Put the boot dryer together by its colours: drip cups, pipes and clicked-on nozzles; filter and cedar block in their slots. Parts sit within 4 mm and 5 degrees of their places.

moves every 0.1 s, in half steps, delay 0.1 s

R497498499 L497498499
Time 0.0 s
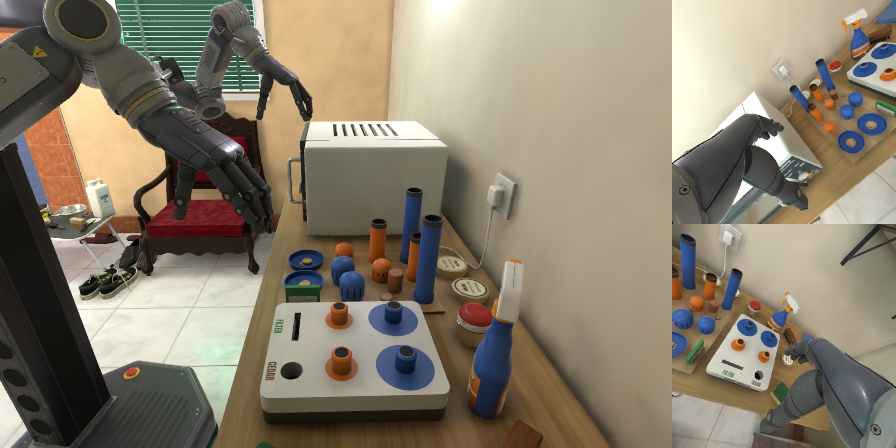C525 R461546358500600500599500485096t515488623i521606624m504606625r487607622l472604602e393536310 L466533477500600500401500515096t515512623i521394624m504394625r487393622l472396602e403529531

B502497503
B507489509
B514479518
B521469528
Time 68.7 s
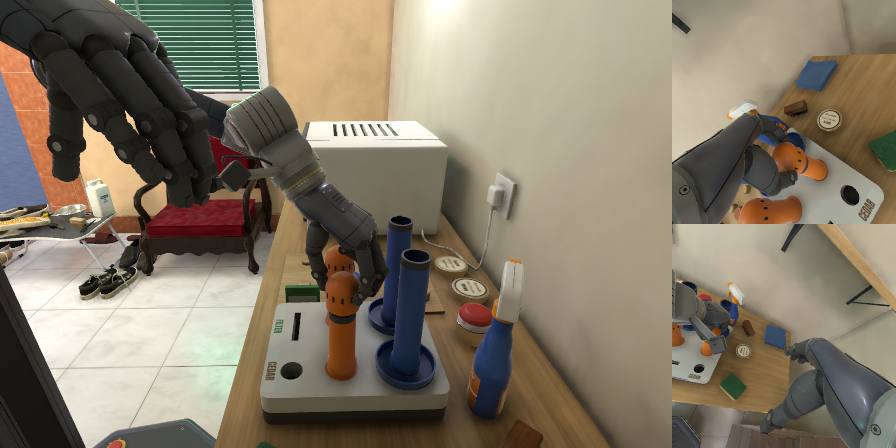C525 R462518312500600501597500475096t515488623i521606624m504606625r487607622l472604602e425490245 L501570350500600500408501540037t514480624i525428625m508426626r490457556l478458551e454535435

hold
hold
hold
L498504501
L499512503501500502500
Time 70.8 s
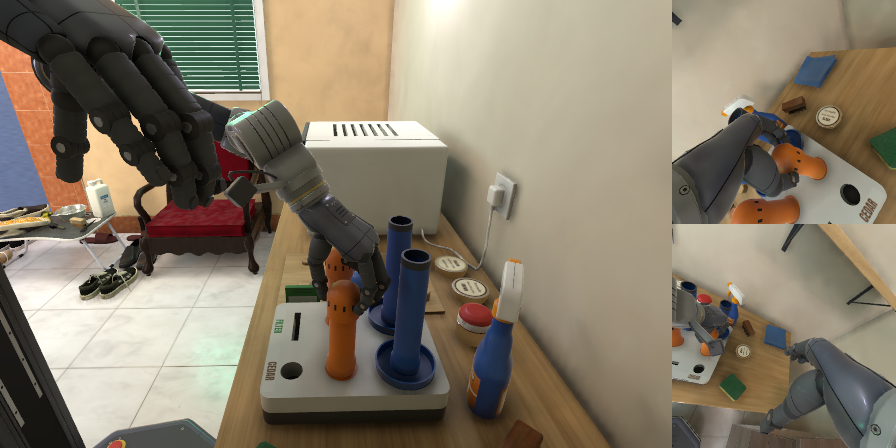C525 R463518312500600501597500475096t515488623i521606624m504606625r487607622l472604602e426490245 L501574351499600500408499540041t515483624i524428625m505427625r490457556l478458551e453536436

L496488500t500503500i500496500m500497500
L498464501t500511499i500488500m500487500r500502504l500501501
L498436504t500514500i500483501m501483501r500501503l501502505
L489422520t500511500i500487500m501487500r500502507l500501504e511464515
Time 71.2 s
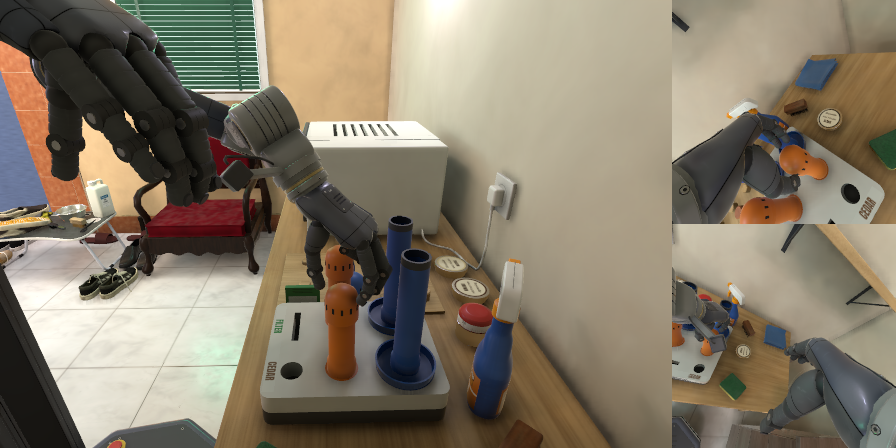C525 R462518312500600500597500475096t515488623i521606624m504606625r487607622l472604602e425490245 L501568351500600500408500540056t515490624i524420625m505419625r490458557l478459552e454535435

L478422543t500505500i499493500r500501504l500501503e504466535
L466448568m500499500l500500502e486490556
L458482587r500500502e467514575
L460508595r500500502l501500502e452526581
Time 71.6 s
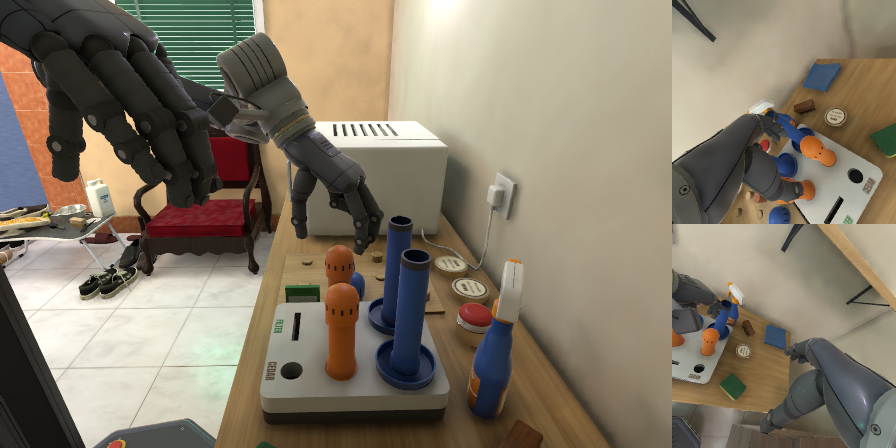C525 R462518312500600501597500475096t515488623i521606624m504606625r487607622l472604602e425490245 L496555362500600500408500540073t515498624i524409625m506409625r490460562l478460556e454529443

L468522597r500500502e440532581
L486528599r500500502l500500502e435532575
L504528599r500500502e432528567
L525528594500500500500e440520551
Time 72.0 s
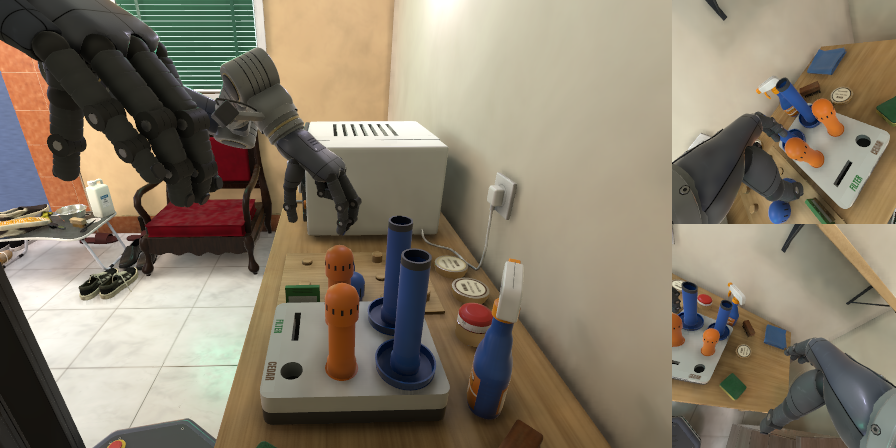C525 R462518312500600501597500475096t515488623i521606624m504606625r487607622l472604602e425490245 L492560383500600500408500540073t515498624i523409625m506409625r490460565l478460558e442536460

L540530588e449514539
L547542581l501501501e459516526
L546556571e465520516
L536574553e468528505
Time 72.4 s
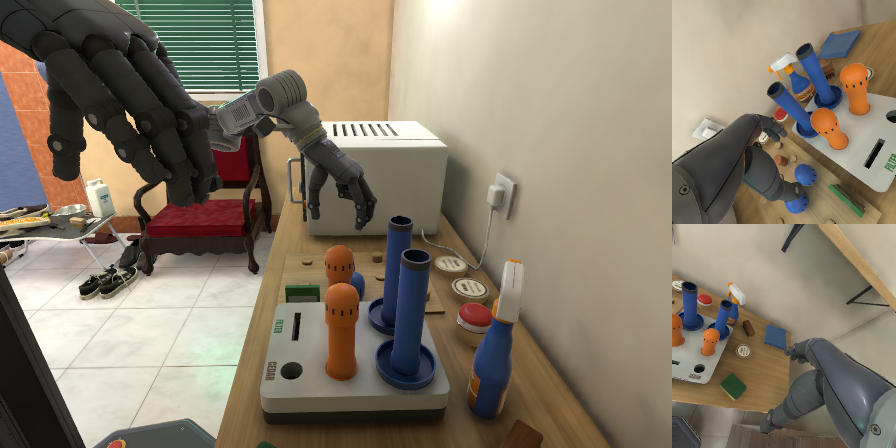C525 R462518312500600500597500475096t515488623i521606624m504606625r487607622l472604602e425490245 L502570403499600500408500540073t514498624i523409625m506409625r490460566l479461560e428541470

L525586539e470534496
L515592526e471538489
L509592516e476536486
L504578507e480530486
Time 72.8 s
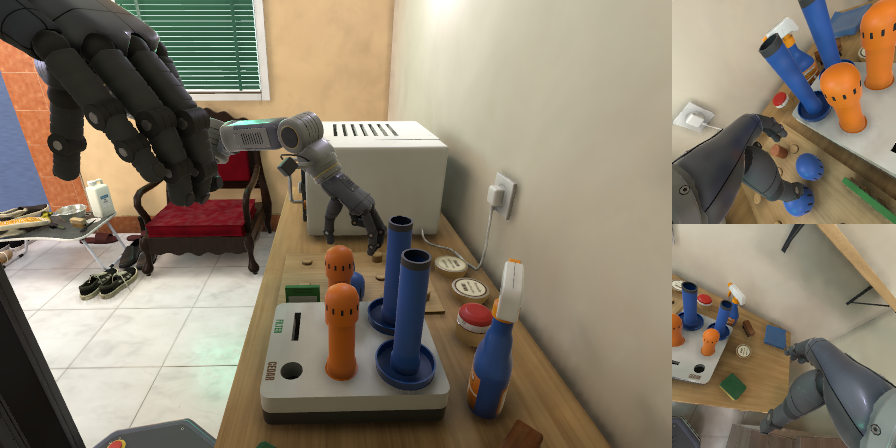C525 R462518312500600500597500475096t515488623i521606624m504606625r487607622l472604602e425490245 L506587409499600500408500540073t514498624i523409625m506409625r490460566l479461560e423547470

L499556503e487522489
L498528501
hold
L498500501
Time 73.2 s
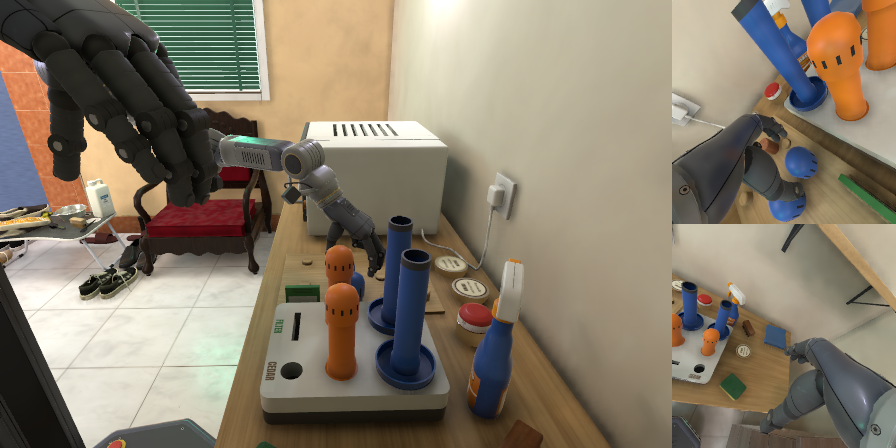C525 R462518312500600500597500475096t515488623i521606624m504606625r487607622l472604602e425490245 L507598410500600500408500540073t514498624i523409625m506409625r490460566l479461560e420552467

hold
hold
hold
L499498498
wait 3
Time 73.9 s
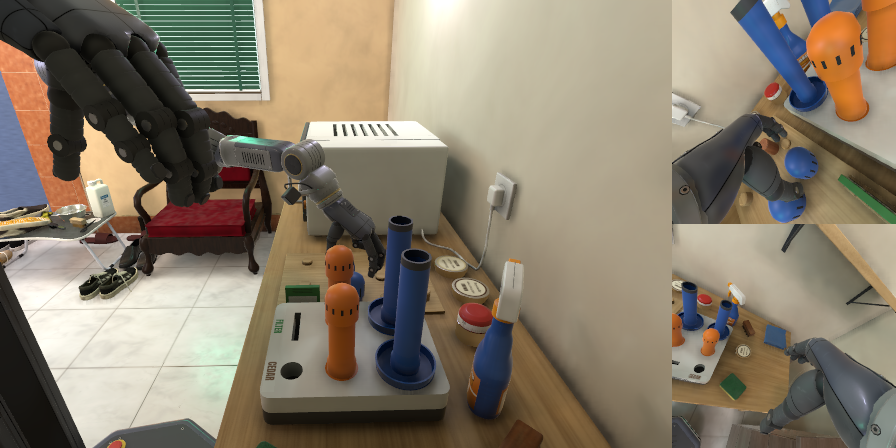C525 R462518312500600500597500475096t515488623i521606624m504606625r487607622l472604602e425490245 L507598410500600500408500540073t514498624i523409625m506409625r490460566l479461560e420552467

L499528498t501490500i500509500m500508500
L499558498t501486500i500512500m500512500
L497556499t500486500i500512500m500512500
L498536501t500488500i500512500m500512500
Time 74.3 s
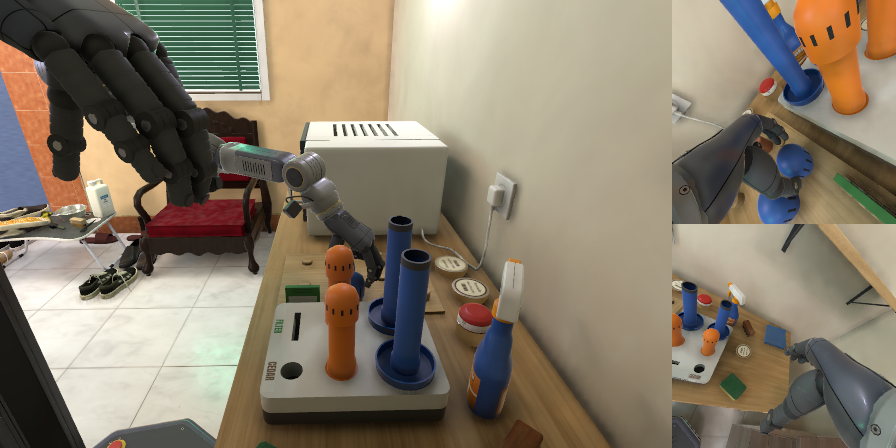C525 R462518312500600500597500475096t515488623i521606624m504606625r487607622l472604602e425490245 L507607409500600500408500540051t515486624i523420625m506419625r490460566l479461560e419555465

L498518501t500499501i500512500m500512500
Lt501495500i500503500m500503499
Lt502476495i499509498m500508497r500500498l500500498
Lt504458487i498514496m500512494r500500497
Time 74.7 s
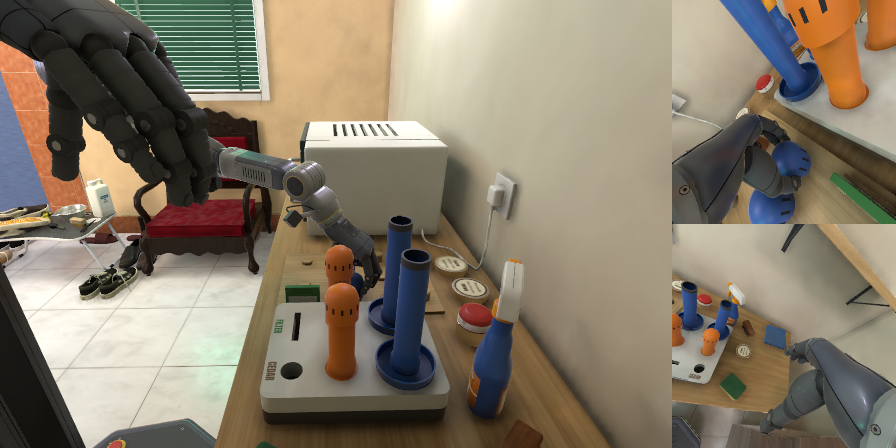C525 R462518312500600500597500475096t515488623i521606624m504606625r487607622l472604602e425490245 L507609409500600500408500540048t515488625i524424626m506425625r490460566l479461560e419556464

Lt504455485i498519495m500517494l501500497
L498498501t504456484i498524494m500521493r500500497l501499497
L498476501t504457485r500500497
L499450498m499522493l500500498e511480515
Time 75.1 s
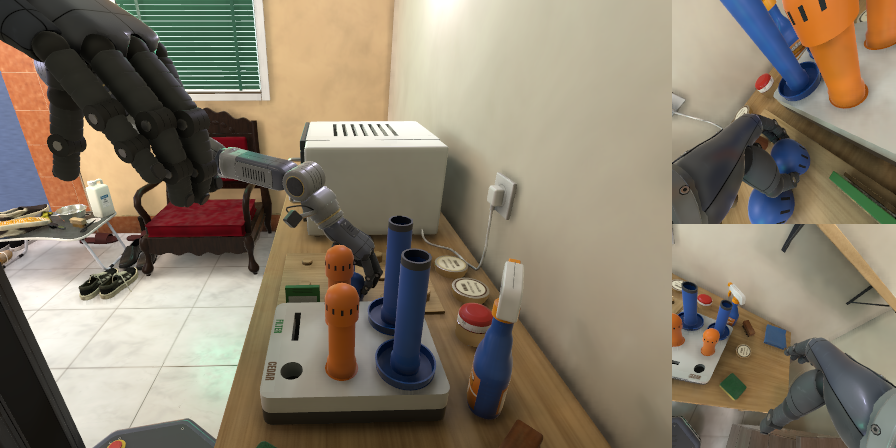C525 R462518312500600500597500475096t515488623i521606624m504606625r487607622l472604602e425490245 L507609410500600500408500540044t515483624i525423625m506423625r490460562l479461556e418556464

L499424498r500500497l500500498e517470520
L499408498500502500500t504459486i496522495m499520494l500500498e522464522
L501400497500504500500t503467491i497518497m500515496r500499497l500499498e527460519
L500400493500506500500t503468491r500499497l500499498e531456514
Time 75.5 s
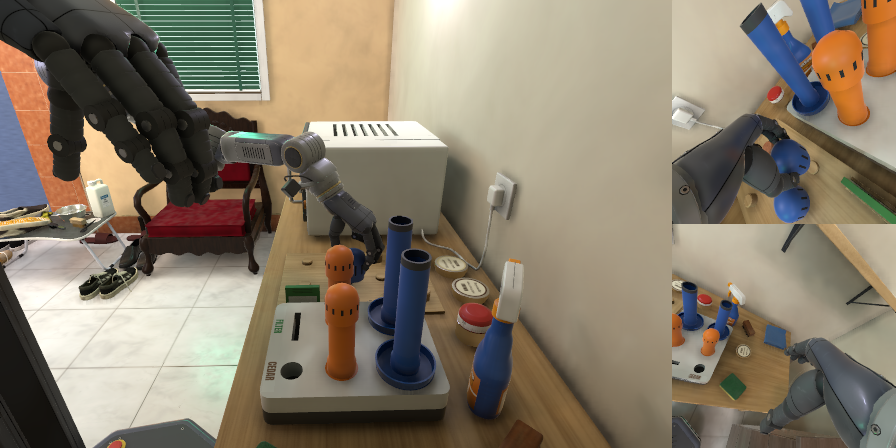C525 R462518312500600500597500475096t515488623i521606624m504606625r487607622l472604602e425490245 L507591409500600500409500541044t515483624i524423625m506424625r491460559l479460554e422550468

L503400489500506500500i498518496l500499498e537452511
L506400487500506500500i498518496r499499498e541450506
L510402481500506500500e544448500
L513404474500506500500t504466490i498519496m500516495r499499499l500499499e547446493
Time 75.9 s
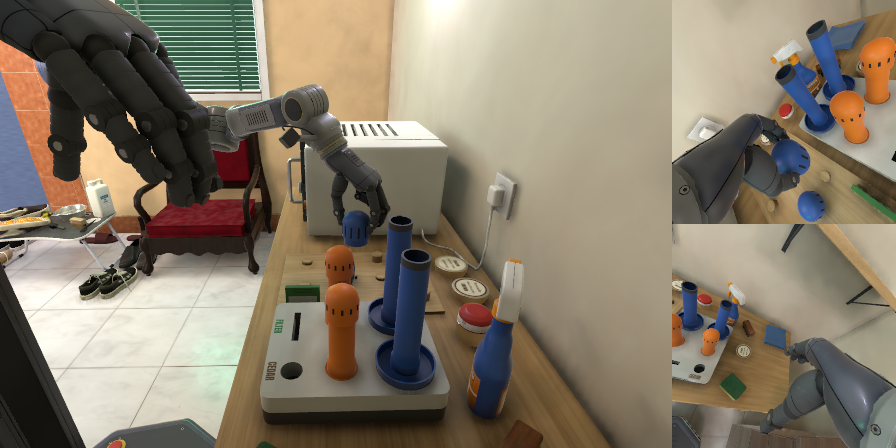C525 R462518312500600500597500475096t515488623i521606624m504606625r487607622l472604602e425490245 L509567406500600500411500546045t515483624i524423626m506424625r490458556l478459551e432537470

L517410465500504500500t504462488i498521495m500518495r500498499e553444483
L522418455500504500500t504458485i498523494m500520493e556446472
L532434440500506500500t504456484i497524494m500521493e561450458
L538450427500506500500t503463489i497520496m500517495e562456443
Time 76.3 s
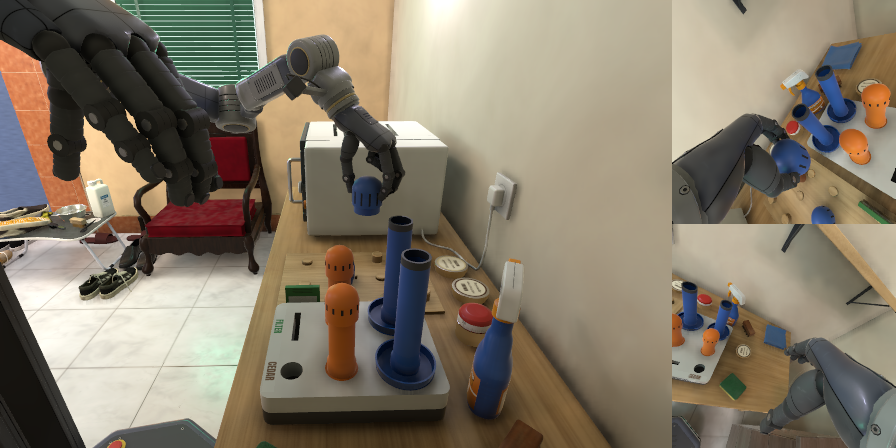C525 R462518312500600500597500475096t515488623i521606624m504606625r487607622l472604602e425490245 L513551398500600500412500548044t515483624i525423625m506424625r490457555l478458551e440528467

L539464424500504500500t503468491i497518496m499515496e554464438
L538476427e546468439
L530496443499502498500t503464489i498520496m500517495
L518512464t503466490i498519496m500516496
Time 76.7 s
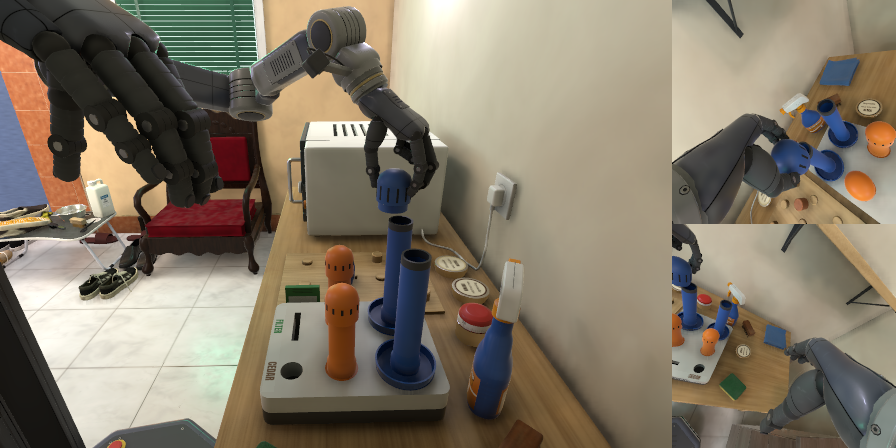C525 R462518312500600500597500475096t515488623i521606624m504606625r487607622l472604602e425490245 L522544381499600500414499551045t516483624i523423626m505424625r490457555l478458551e453519454

L509512483t503467491i499518496m500515496
Lt502468491
hold
hold
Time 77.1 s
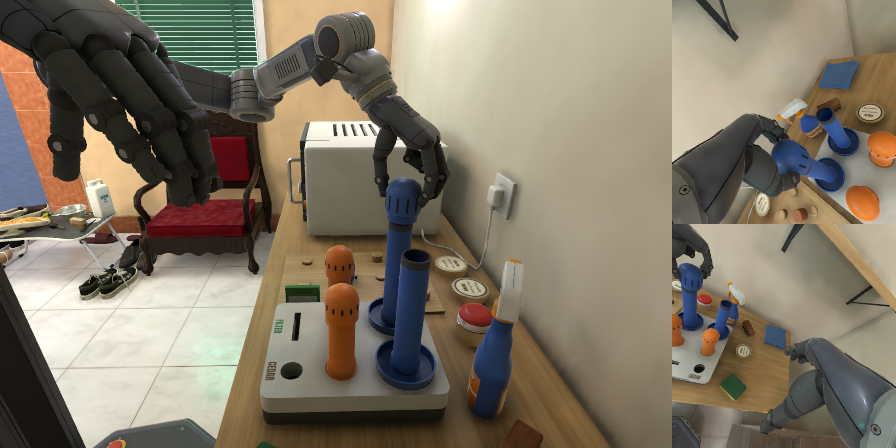C525 R462518312500600500597500475096t515488623i521606624m504606625r487607622l472604602e425490245 L524546377500600500414500551045t516483624i524423625m506424625r490457555l478458551e455519449

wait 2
L497502506
L496506509498500501500
L498510508
L498514504
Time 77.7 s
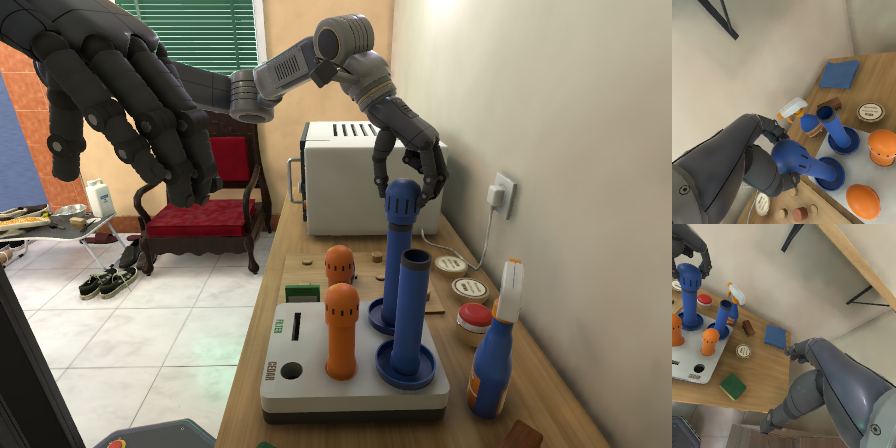C525 R462518312500600500597500475096t515488623i521606624m504606625r487607622l472604602e425490245 L524547378500600500414500551045t516483624i524423625m506424625r490457555l478458551e454521450

L497520502
L496524500
L497534502t503464489i497520496m500517495
L497542502t504460487i497522495m500519494
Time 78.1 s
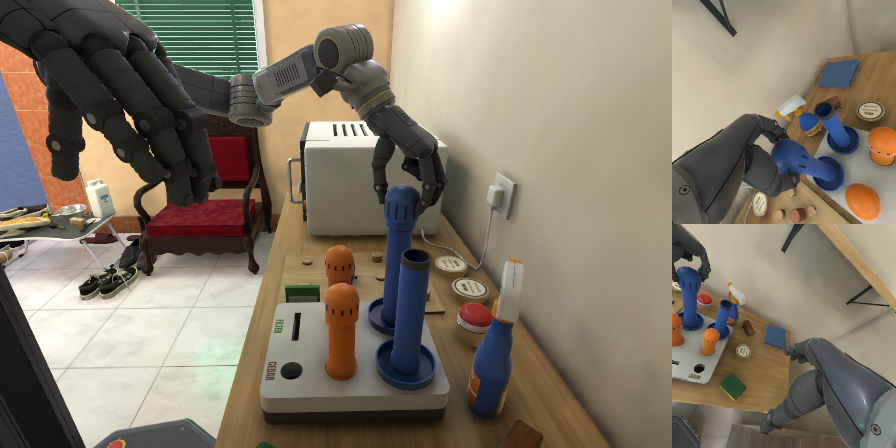C525 R462518312500600500597500475096t515488623i521606624m504606625r487607622l472604602e425490245 L524550378500600499414501551045t515484624i524423625m506424625r490457555l478458551e454522450

L497540502t504456484i498523494m500521492
L498534504m500521493
hold
hold
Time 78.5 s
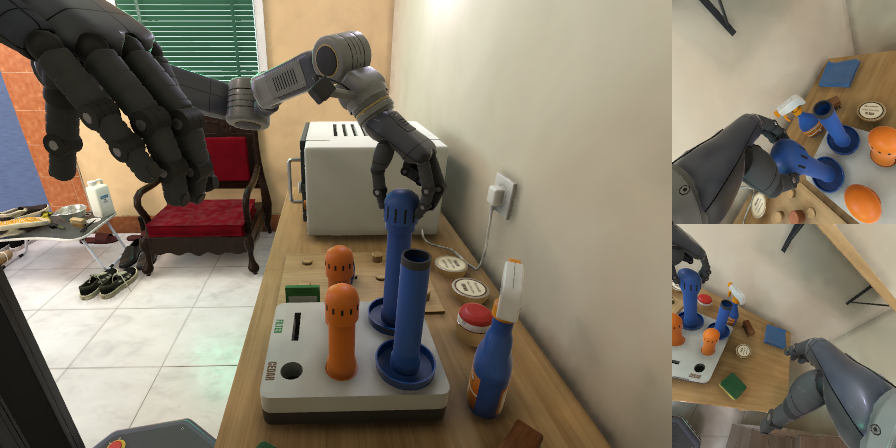C525 R462518312500600500597500475096t515488623i521606624m504606625r487607622l472604602e426490245 L524552378501600498414502551044t515484624i525424625m506425624r490457555l478458551e453524450

hold
L497512502t502476495i498511498m500511497
L497494502t500499500i500500501m500501500
L497490502t500501500i500499500m500499500
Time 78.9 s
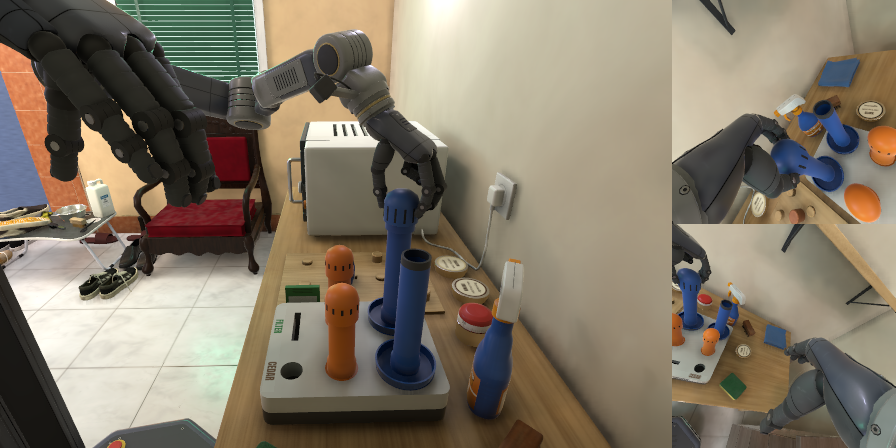C525 R462518312500600500597500475096t515488623i521606624m504606625r487607622l472604602e426490245 L524551378500600499414501551045t515484624i524424625m506425624r490457555l478458551e453523450

Lt500502500i500498500m500498500
L494490501t500503500i500497500m500497500e500488504
L494486501t500507500i500492500m500492500r500501502l500501501
L497466502t500513500i500486500m500486501r500504504l501502505
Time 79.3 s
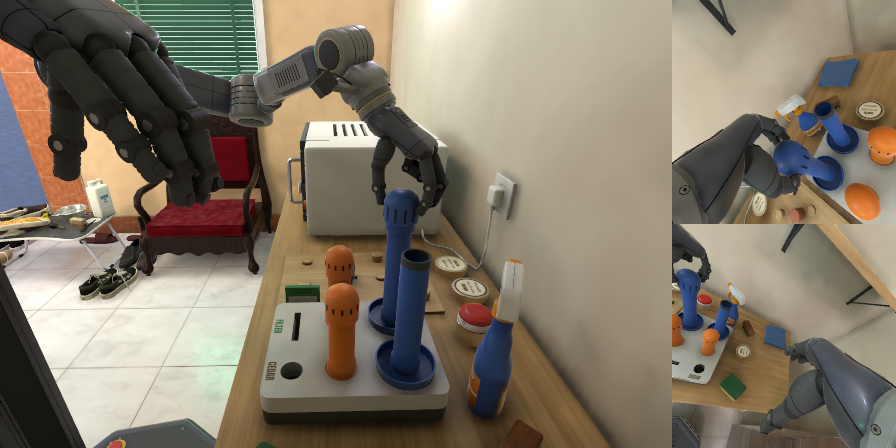C525 R462518312500600500597500475096t515488623i521606624m504606625r487607622l472604602e425490245 L524550378500600499414500551052t515488624i525420625m506422625r490457555l478458551e454522450

L497440506t500509500i499490500r500501505l500501504
L487432526m500494500r500501503l501502504
L474440550r500500506l500501504
L463476572l501501504
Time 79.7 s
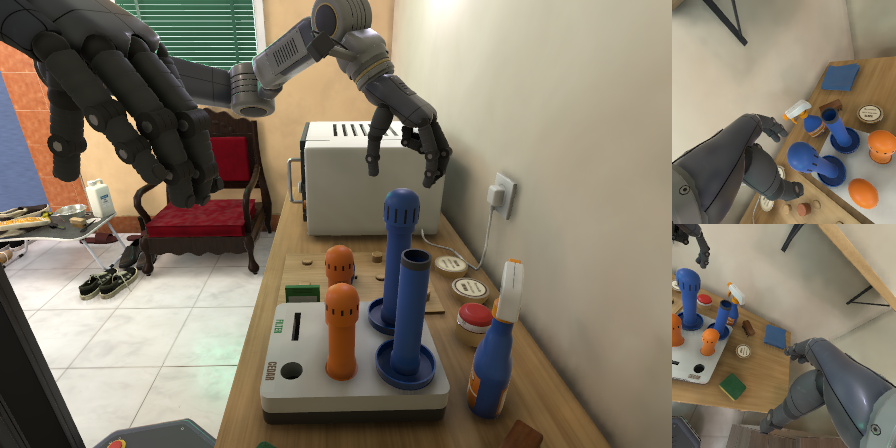C525 R462518312500600501597500475096t515488623i521606624m504606625r487607622l472604602e425490245 L522537384500600499414500551073t515498624i524409625m506410625r490459561l478461556e453516454

L458514587t500499500e453524567
L458538587r500500502e444534567
L459550581l500500501
L463558575
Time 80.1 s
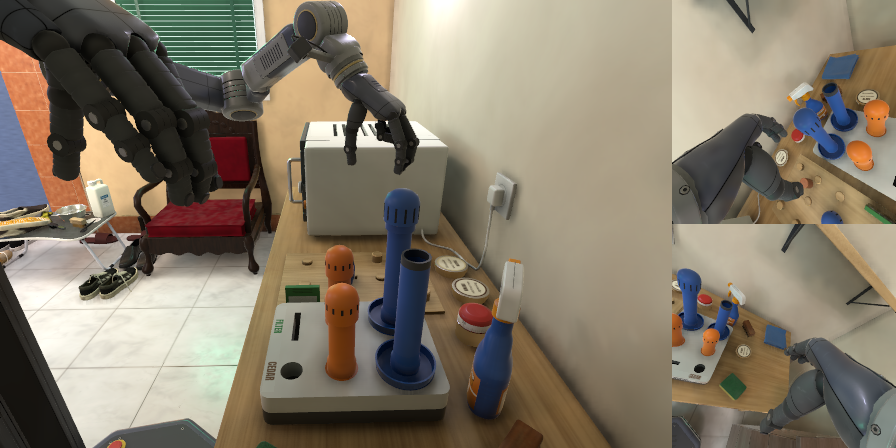C525 R462518312500600500597500475096t515488623i521606624m504606625r487607622l472604602e425490245 L513543402500600499414500551073t515497624i524409625m506410625r490460565l479461559e441524468

L465564571
L466572566
L470578559e435550524
L475584549e439548515
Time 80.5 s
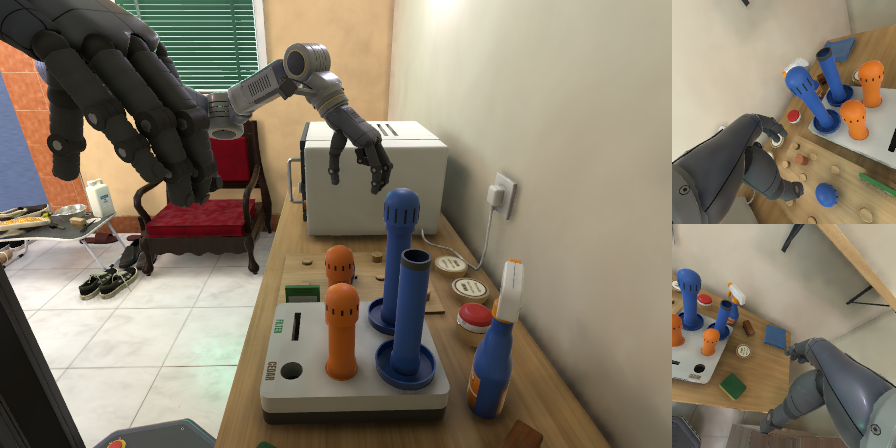C525 R462518312500600501597500475096t515488623i521606624m504606625r487607622l472604602e425490245 L507557415500600499414500551073t515497624i524409625m506410625r490460566l479461559e430533474

L479590540502500499500e444552503
L483596531e450552494
L486598524e456548488
L490596519e463544484
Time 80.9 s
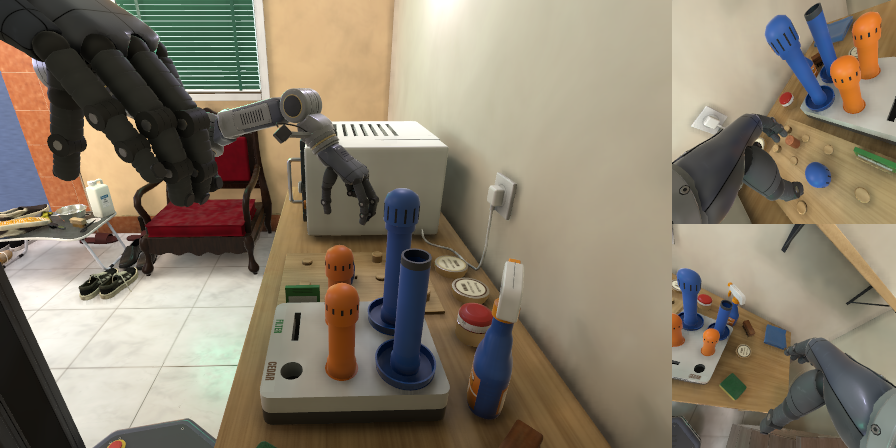C525 R462518312500600500597500475096t515488623i521606624m504606625r487607622l472604602e425490245 L503580424500600500414500551073t515497624i524409625m506410625r490460566l479461559e415547475

L494590513e471538482
L496574505
L497556502
L498530501
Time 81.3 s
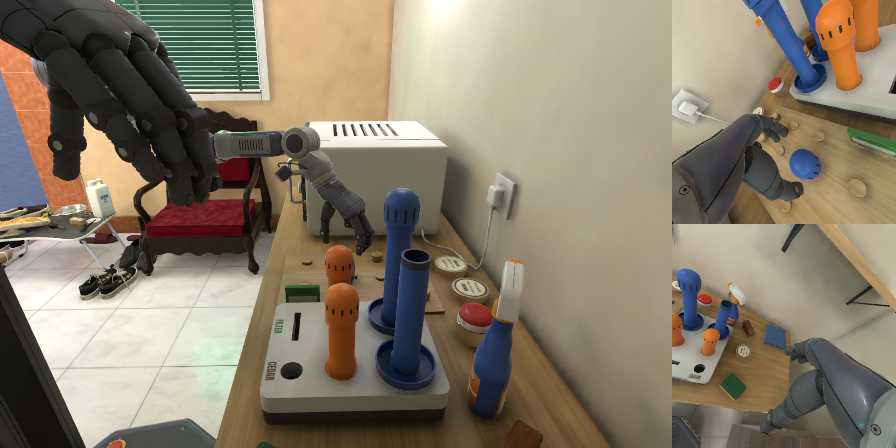C525 R462518312500600500597500475096t515488623i521606624m504606625r487607622l472604602e425490245 L502597426500600500414500551073t515497624i524409625m506410625r490460566l479461559e410554471

L498508501
hold
hold
L497528499t500491500i500508500m501508500
L499558498t500488500i500512500m501512500
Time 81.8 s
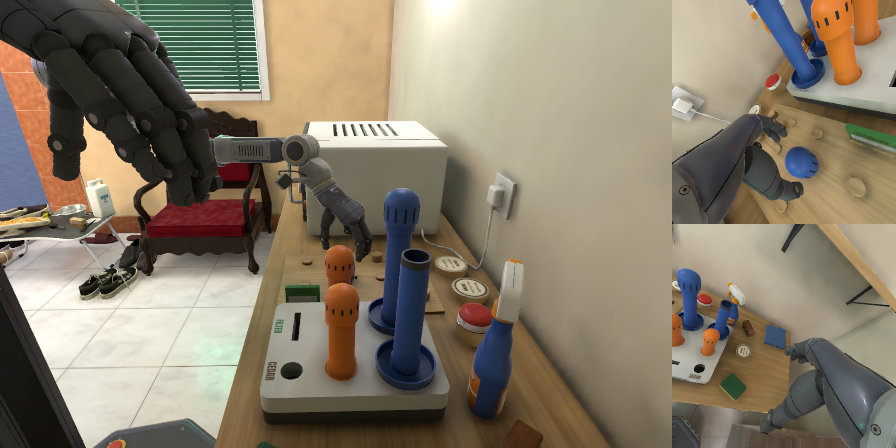C525 R462518312500600500597500475096t515488623i521606624m504606625r487607622l472604602e425490245 L502598426500600500414500551073t515497624i524409625m506410625r490460566l479461559e410555471

L499556498t500488500i500512500m500512500
L497536499500502500500t500489500i500512500m500512500
L498518501t500490500i500512500m500512500
Lt500495500i500503500m500503500
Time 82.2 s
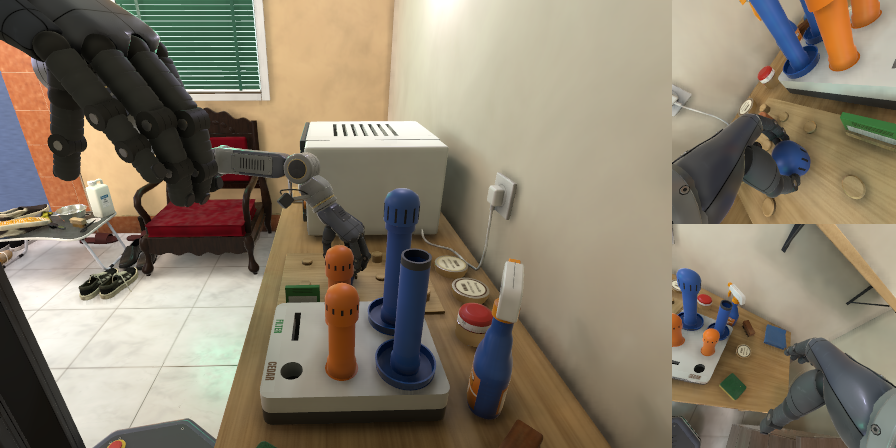C525 R462518312500600500597500475096t515488623i521606624m504606625r487607622l472604602e425490245 L503609426500600500415500552048t515486625i524423626m506423625r490460566l479461559e408558467

Lt502477496i499508498m499509497r500500498l500499498
L497498502t504460488i498515496m499515494r500500497l501500497
L498474501t504456485i498519495m499519493l501499497e504488511
L499442498t504456484i498523494m500523492r500500497l501499497e509476520
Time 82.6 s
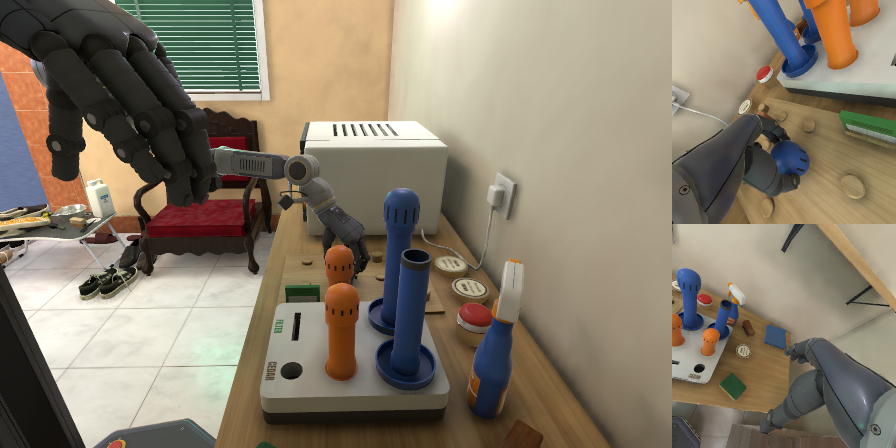C525 R462518312500600500597500475096t515488623i521606624m504606625r487607622l472604602e425490245 L502609426500600500415500552046t515484624i524424625m506423625r490460564l478461558e408558467

L498412497500502500500i497524494m500524492r500500497e517468525
L500396496500506500500i497524494l500500498e524462525
L501390490500508500500r500500497l500500498e533456525
L503390485500508500500e540450521
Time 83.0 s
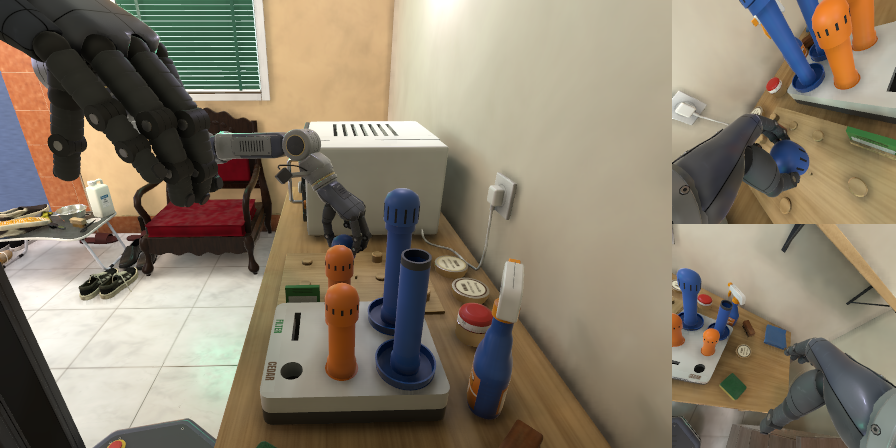C525 R462518312500600500597500475096t515488623i521606624m504606625r487607622l472604602e425490245 L503589425500600500416500554044t515483624i524424625m506423625r490460560l479460555e414549474

L506390478500508500500r500499497l500499498e545446518
L508392470500508500500e552444509
L510396462500510500500e557444502
L512400454500510500500r499499498l500499498e561440494
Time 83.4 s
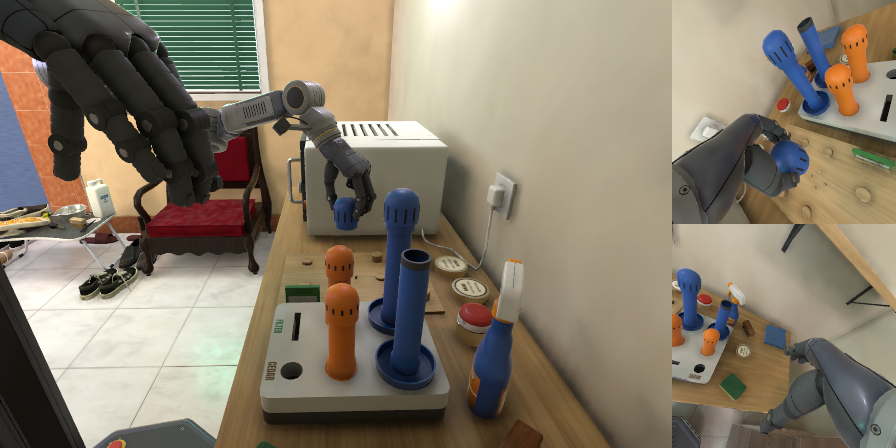C525 R462518312500600500597500475096t515488623i521606624m504606625r487607622l472604602e425490245 L504565419500600500420500560044t515483624i524424625m506423625r490459558l479459552e424537476

L515406445498510501500e564440486
L517412437498510501500
L521420428500510500500
L522426422500510500500
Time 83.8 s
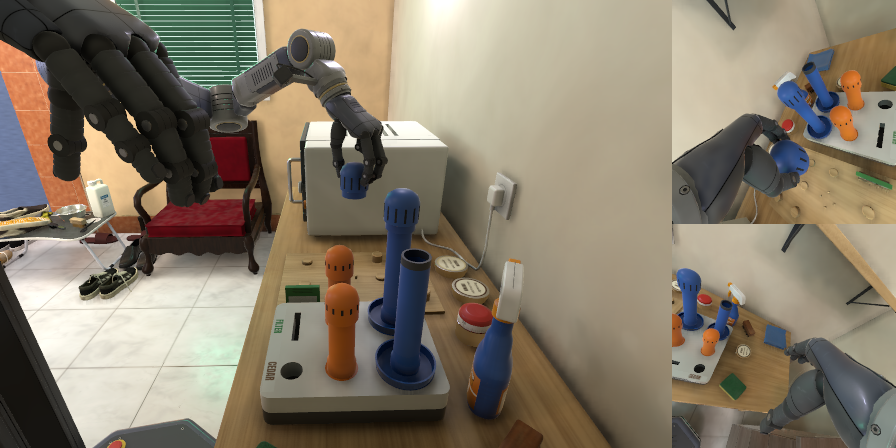C525 R462518312500600500597500475096t515488623i521606624m504606625r487607622l472604602e425490245 L508547409500600500424500565044t515483624i524424625m506423625r490458556l478458551e435527473

L524432417500510500500
L526438413499510498500e558446441
L526448409499510498500e554446434
L526456406499510498500
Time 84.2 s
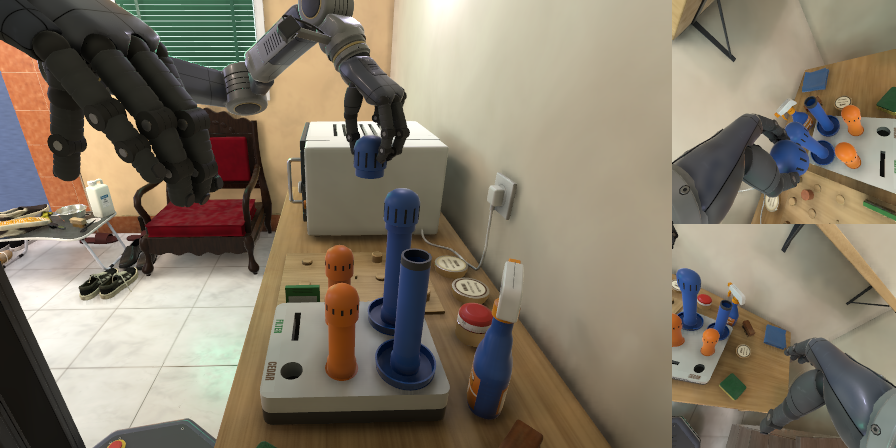C525 R462518312500600500597500475096t515488623i521606624m504606625r487607622l472604602e425490245 L513532390500600500429500571044t515483624i524424625m506423625r490458556l478458551e449515461

L528470401499510498500
L530484400500510500500
L529508402500508500500
L527532408499508498500e519498424
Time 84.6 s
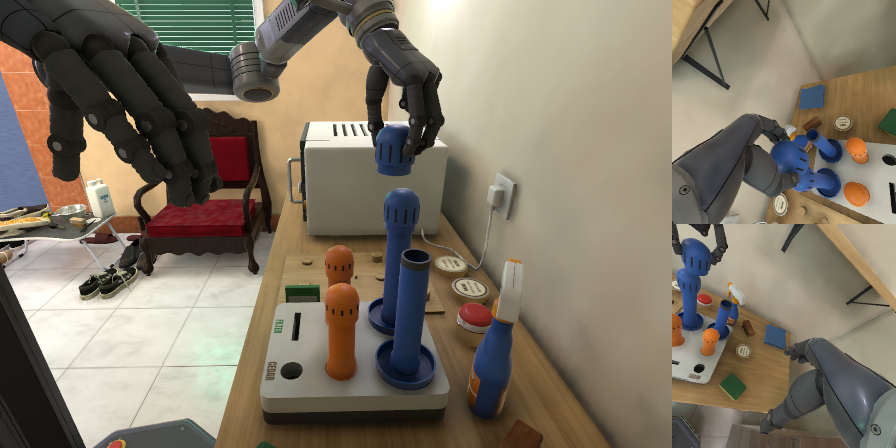C525 R462518312500600500597500475096t515488623i521606624m504606625r487607622l472604602e425490245 L519526368499600500435499576044t515483624i524424625m506423625r490458556l478458551e459507442

L520562431499508498500
L512582456499506498500
L504580479499504498500
L501562495499504498500
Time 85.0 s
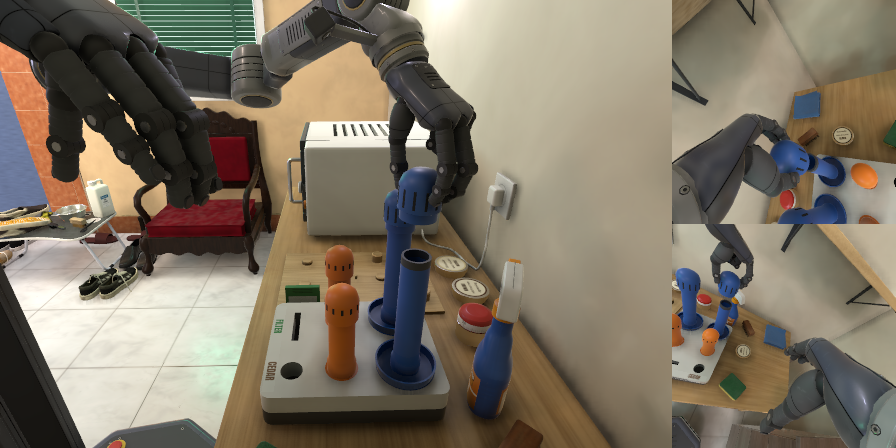C525 R462518312500600500597500475096t515488623i521606624m504606625r487607622l472604602e425490245 L524538352499600500440499580044t515483624i524424625m506423625r490458556l478458551e461510429

L498532501
L497510502
hold
hold
